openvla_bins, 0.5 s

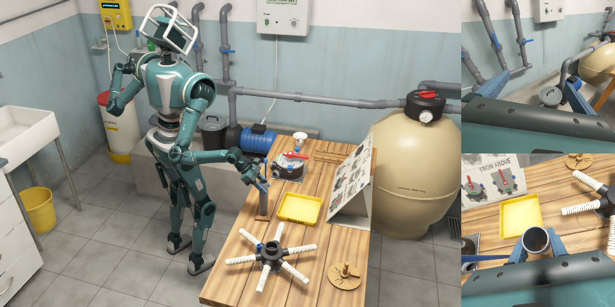R 156 155 1769, 68 71 18, -34 53 -78, 39. L -509 -549 2525, 82 -17 55, 50 67 -54, 110. Base. Camera 2058, -4 -83 -55

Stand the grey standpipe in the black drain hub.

131 94 91 128 134 132 82 128 128 128 128 128 128 255 128 128 128
